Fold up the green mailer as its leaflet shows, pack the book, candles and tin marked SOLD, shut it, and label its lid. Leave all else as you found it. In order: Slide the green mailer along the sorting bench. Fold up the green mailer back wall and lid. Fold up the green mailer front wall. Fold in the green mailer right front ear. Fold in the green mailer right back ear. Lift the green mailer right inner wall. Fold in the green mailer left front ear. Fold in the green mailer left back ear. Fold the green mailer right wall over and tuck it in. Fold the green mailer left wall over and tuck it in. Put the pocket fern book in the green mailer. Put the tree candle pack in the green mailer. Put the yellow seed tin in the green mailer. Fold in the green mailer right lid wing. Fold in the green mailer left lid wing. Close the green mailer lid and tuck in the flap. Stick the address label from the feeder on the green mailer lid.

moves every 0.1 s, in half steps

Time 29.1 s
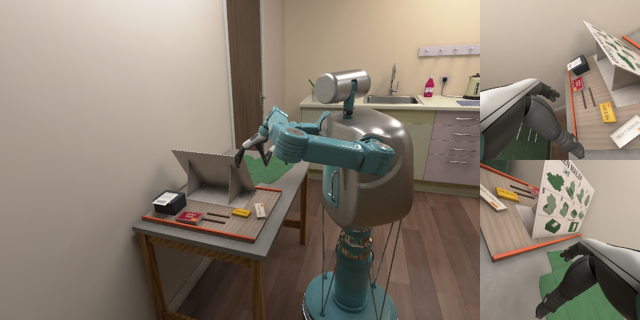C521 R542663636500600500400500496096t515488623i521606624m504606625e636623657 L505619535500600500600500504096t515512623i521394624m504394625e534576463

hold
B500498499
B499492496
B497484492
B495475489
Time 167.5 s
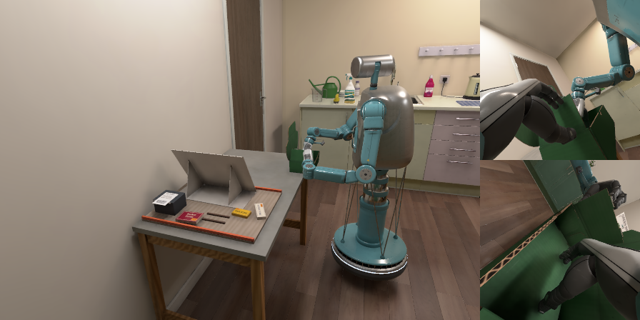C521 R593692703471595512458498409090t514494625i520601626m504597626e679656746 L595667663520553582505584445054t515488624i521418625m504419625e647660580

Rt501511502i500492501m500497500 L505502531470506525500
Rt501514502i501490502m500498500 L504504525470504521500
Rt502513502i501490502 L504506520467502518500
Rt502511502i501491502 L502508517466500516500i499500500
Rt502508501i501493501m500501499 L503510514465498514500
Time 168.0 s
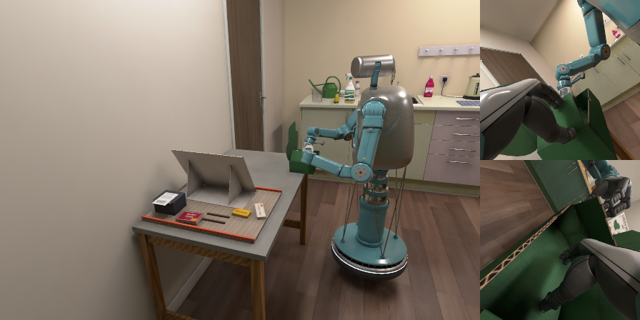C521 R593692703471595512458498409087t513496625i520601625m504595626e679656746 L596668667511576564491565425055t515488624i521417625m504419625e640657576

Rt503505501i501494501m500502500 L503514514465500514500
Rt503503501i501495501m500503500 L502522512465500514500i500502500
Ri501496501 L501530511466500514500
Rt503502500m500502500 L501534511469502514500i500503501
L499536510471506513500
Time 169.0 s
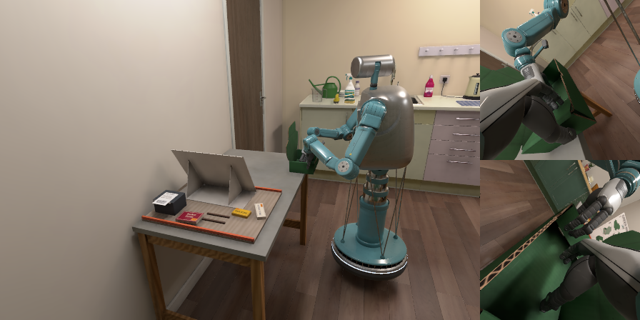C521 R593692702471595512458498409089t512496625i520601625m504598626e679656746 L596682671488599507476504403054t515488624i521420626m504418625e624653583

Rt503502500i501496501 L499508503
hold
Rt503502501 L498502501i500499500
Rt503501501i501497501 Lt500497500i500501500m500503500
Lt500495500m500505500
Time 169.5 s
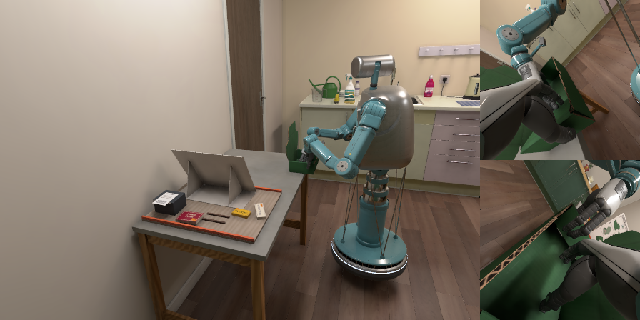C521 R593692702471595512459498409089t512496625i520601625m504598626e679656746 L596683671487599506476502403052t515487624i521420626m504419625e623653584

L499504498500502500500t500495500i500501500m500502500
Rt503503501i501496501 L499506498497504499500t501500500m500499500
Rt503504501i501495501m500499500 L499506498t501494499i500505499m500502499
Rt503505501i501494501 L497506499
L496506497499502498500t500494500m500503500
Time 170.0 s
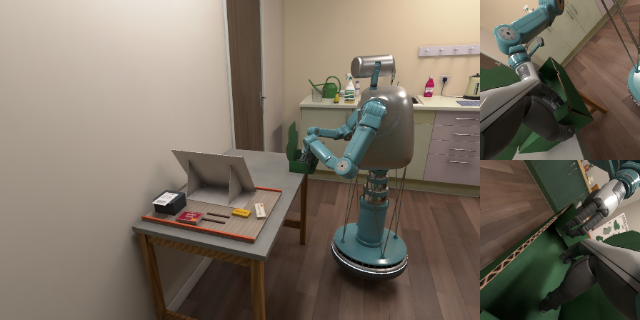C521 R593692702471595512459498409088t512496625i520601625m504598626e679656746 L596683670488599505474502403046t515483624i521422625m504421625e623653584

Lt500495500i500505500m500503500
Rt503504501 L499504498497502499500m500503500
Rt503503501i501495502 L499504498t500495500i500505500m500504500
Rt503502500i501496501m500501500 L499506498497502499500t500494499i500506499m500504499
L499506498497504499500t501494499
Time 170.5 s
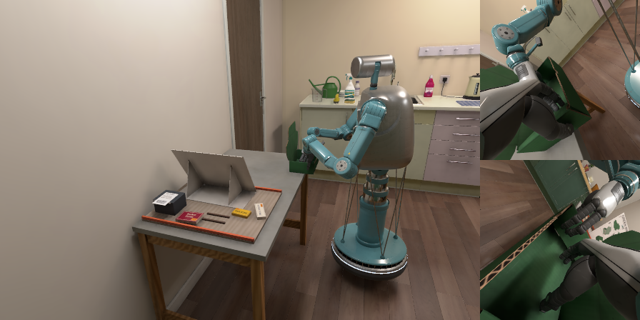C521 R593692702471595511459498409088t512496625i520601625m504597626e679656746 L596684670488599503473500404039t515479624i521425625m504424625e622653584

Rt503503501i501496501 L497506499t501493499i500506499m500504499
Rt503503501 L497506499t501492499i500506500
Rt503502501 L498506496499502498500t501492499i499507499m500504500
Lt501490498i499507499
Rt503503501 L497506499497502499500t502489498i500509499m501504500
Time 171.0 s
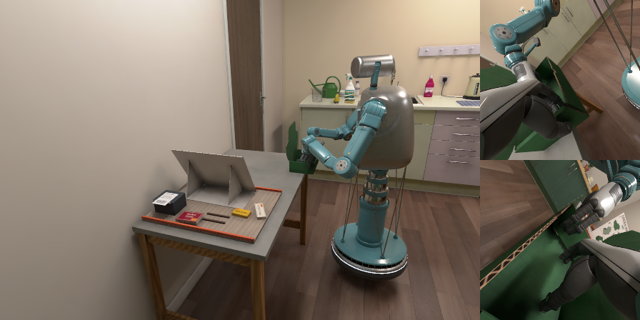C521 R593692702471595511459498409089t512495625i520601625m504598626e679656746 L596685669489599502471499404031t515475623i521430625m504428625e622652584

Rm500499500 Lt502489498i500509499m501504500
Rt503504501i501495501 L498504501500504500500t502489498i500509498m500505499
Rt503505501 L500504500t502487497i500509498m500505499
Lt502486497i500509498m500505499
Rt503504501 Lt502485496i500508498
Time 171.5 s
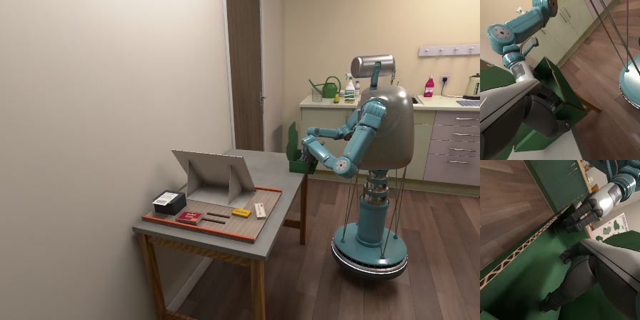C521 R593692702471595511459498409089t512495625i520601625m504597626e679656746 L596685668489599502469498405020t515471623i521436624m504435624e621652583

Lt503484496i499508498m500503499
Rt503503501i501496501m500501500 Lt503483495i499508497m500503499
L500502504t503482495i500509497m500504499
Rt503502501 L499502503t503481494i500510497
Rt503503501 Lt503480494m500504499
Rt503504501i501495501m500499500 L498504501t503479493i499511497
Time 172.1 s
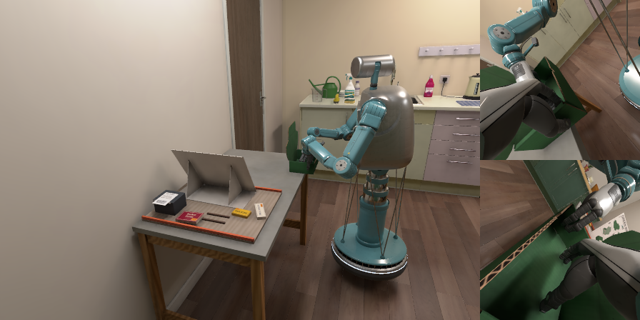C521 R593692702471595511459498409089t512496625i520601625m504598626e679656746 L596685668489599502469498405017t515469623i521437624m504436624e621652583

Rt503506501i501494501 Li499512496m500505498
Rt503507501i501493501m500498500 L497504499t504478492
Rm500499500 Li500514495m500506498
Rt503505501i501494502 Lt504475491i500516495m500508498
Rt503503501i501495502m500501500 L498504501t504475490i499517494m500509497
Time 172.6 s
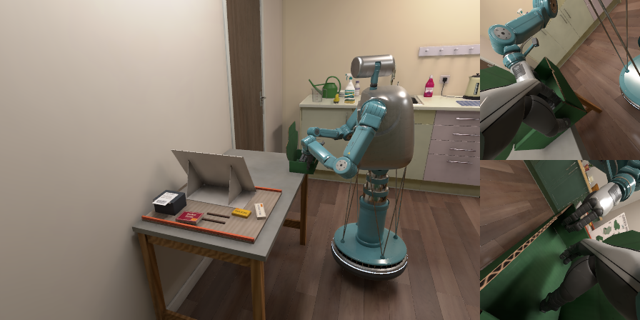C521 R593692702471595512458498409088t512496625i520601625m504597626e679656746 L595685667489599502469499405016t515468623i521437625m504436624e621652583

Rt503502500i501496501
Rt503501501m500502500
L497504499502498499500
Ri501497501 L497504499505498497500
Rt503502500i501496501 L496502497507500496500
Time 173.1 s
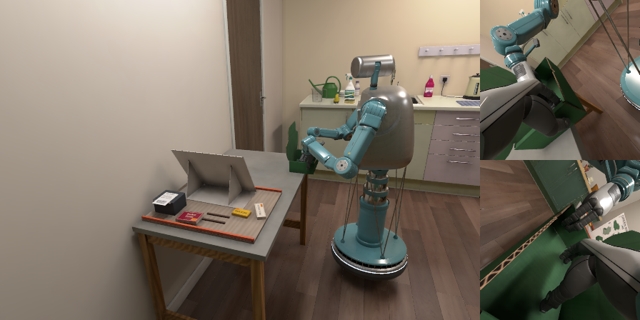C521 R593692702471595511459498409089t512496625i520601625m504598626e679656746 L596685667490599504469501405016t514467623i520437625m504436624e622652582

Rt503506501i501493502m500498500 L496502497509500495500
Rt503508501i501492502m500497500 L496502497509500495500
Rt503508501i501493502m500498500 L497502499509498495500
Rt503506501i501494501 L497500499510498497500
Rt503504501i501495501m500501500 L497500499510500497500
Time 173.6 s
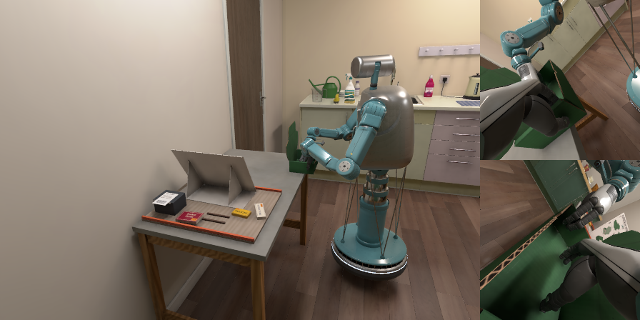C521 R593692702471595512459498409088t512496624i520601625m504596626e679656746 L595685666493599512469510405011t514464622i520440624m504438624e624652579

Rt503503501 L498500501509500495500t504478492i500516494m501509497
Rt503502501i501496501m500502500 L498498501507500496500
Rt503501501i501497501 L499496503505500497500t504480492m500508497
L500498504t504479492i500513495m500508497
Rt503502500 Li500514495
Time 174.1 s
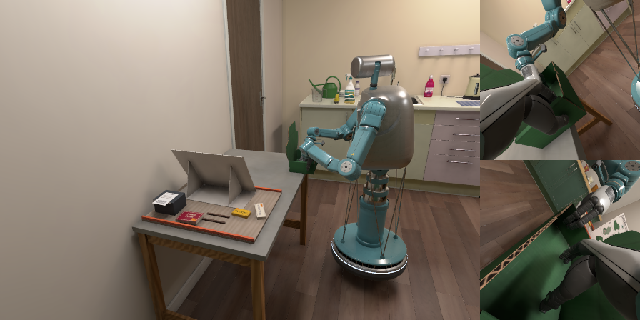C521 R593692702471595511459498409089t512496625i520600625m504598626e679656746 L595685666496598517470515406004t515462622i520443624m504442623e625652578

Rt503505501i501495501m500499500
Rt503510501i501492501m500495499 Lt504480492i500512495
Rt503516502i501488502m500493500 Lt503484494i500510496m500506497
R501518506i501487502 Lt503486495i500509497
R505492504t503517502i501486502m500496500 Lt502487496i500507497m500505498
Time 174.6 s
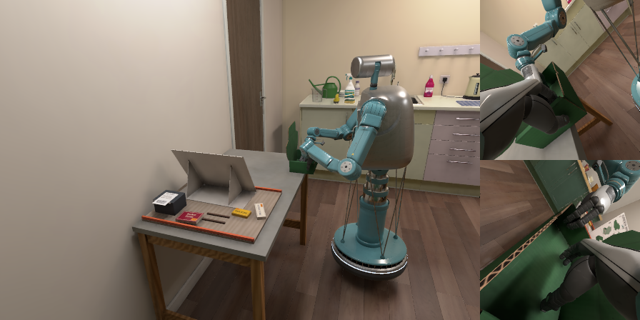C521 R593692703471595512458498409085t512497625i520601625m504593625e679656746 L595685666496598517470515406004t515462623i521444624m504442624e625652578

R510458501t504516501i501486502e497498504 Lt502488496
R509424495t502509500i501491501m500497500 Lt502489496i499506497m501504498
R506408490498500501500t501505499i500495500m500497500 Lt502490497
R493422474493506499500t500487498i500507498m500498500 Lt502491497
R488458473490508499500t500492498i500504498m500495500
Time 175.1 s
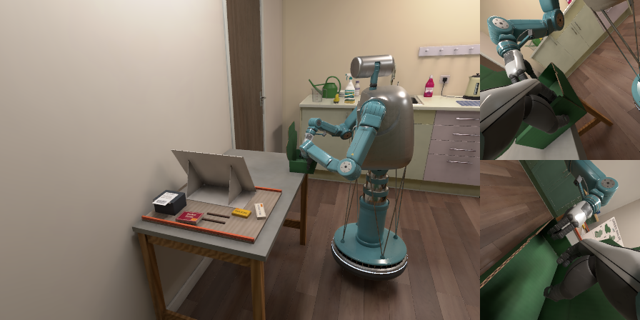C521 R595676701471595511458498409057t515515626i521585627m504588625e675654747 L595685667496598517470515406005t515462623i521442624m505441624e625652578

Rt500497499i500502499m500495500 Lm500506497
R499500498500502500500i500496500m500495500 Lt501491497
Rt500505500i500494500m500495500
Rt500504500m500495500
R499500498t500504500i500495500m500495500 Li500507498
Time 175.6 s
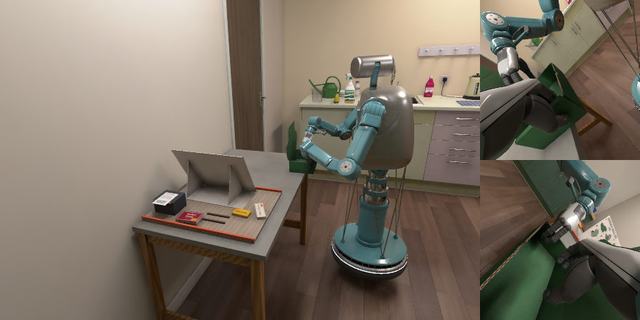C521 R594673698472596509455496411057t515511625i521584625m504580625e674654746 L595685667496598517470515406005t515462623i521442624m504441624e625652578

R494492489496504500500t500504500i500495500m500495500
R489484476491508500500t500504500i500495500m500495500
R476480451486516499500t500504500i500495500m500495500e475494484
R464480429479522500500t500504500i500495500m500495500e461486487
R458484422478524501500t500504500i500495500m500495500e458482486
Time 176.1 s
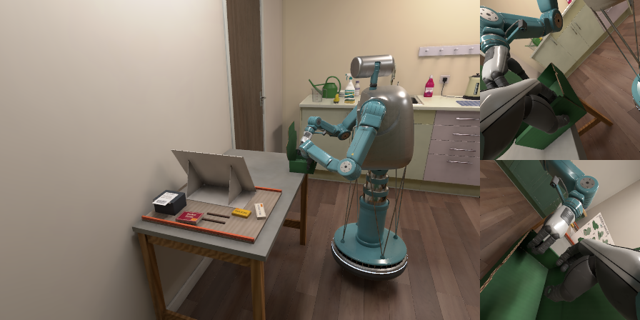C521 R589669688473596502445487417044t515516625i521577625m504573625e668653742 L595685667496598517470515406005t515462623i521442625m504441624e625652578

R461490428479520500500t500504500i500495500m500495500e464488472
R464502442487512500500t500504500i500495500m500495500e473494462
R467512456t500505500i500495500m500495500
R477512474t500505500i500495500m500495500
R489506488t500505500i500495500m500495500
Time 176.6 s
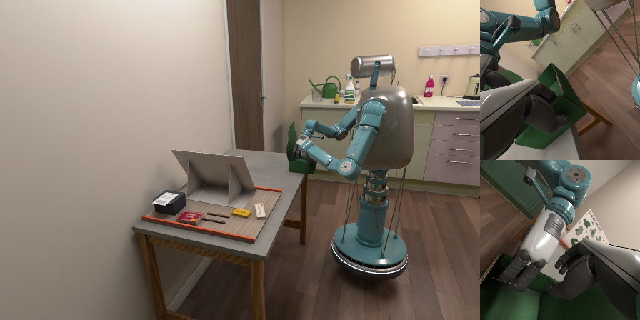C521 R580669674474596495437479425030t516523625i521569625m504565625e661651734 L595685667496598517470515406005t515462623i521442625m504441624e625652578

Rt500505500i500495500m500495500
R500500500500500500500t500505500i500495500m500495500
Rt500505500i500495500m500495500
Rt499505500i500495500m500495500
Rt499505500i500495500m500495500
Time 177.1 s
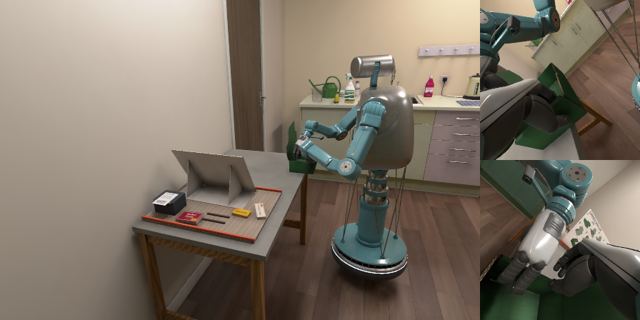C521 R580670673474596495437479425015t515530625i521562625m504557626e661651734 L595685667496598517470515406005t515462623i521442625m504441624e625652578

Rt500506500i500495500m500495500
Rt500506500i500494500m500495500 Lt501492497m500506497
Rt500506500i500494500m500496500
Rt500506500i500494500
Rt500506500i500495500
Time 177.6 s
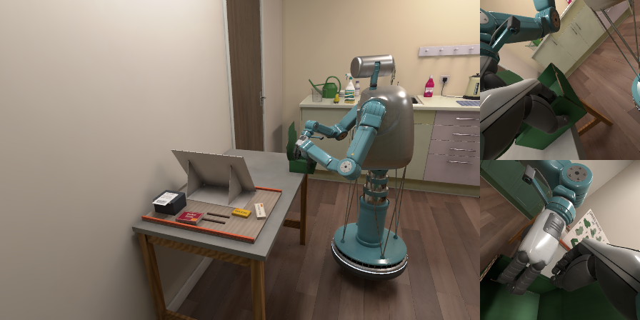C521 R580670673474596495437479425001t515537625i521554626m504551626e661651734 L595685667496598517470515406005t515462623i521443625m504441624e625652578

Rt500503499i500497499m500499499
Rt501509497i500493497m500497498
Rt501511496i500491497m500497498
Rt501511497i500495498
R500502500t501504499i500500499m500500501
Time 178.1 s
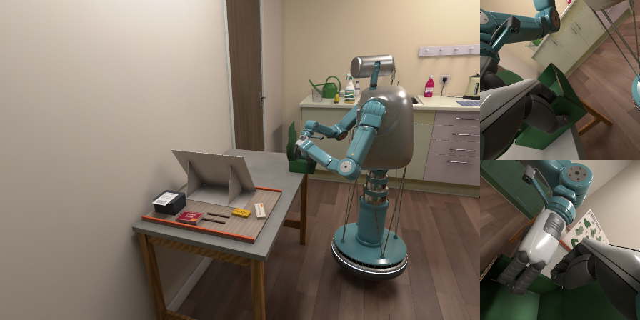C521 R580670673474596495437479425000t514541625i522549625m504549624e661651734 L595685667496598517470515406005t515462623i521443625m504441624e625652578

R503510505t501502499i500501500m500501501
R506518511
R505520509t500503499
R502520504t500504499
R501518502
